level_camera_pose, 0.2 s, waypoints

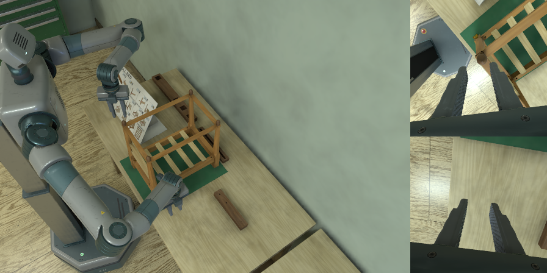R -112 1478 684, 0 100 0, 83 0 56, 38. L -374 1230 1045, 1 100 1, 100 -1 7, 38. Base. Camera 2448, 1 80 60, 100 -2 0
R472869421500600500583500556038 L406807511501600501600499507038 B500500500

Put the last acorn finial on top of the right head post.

L404798511500600500600500507038
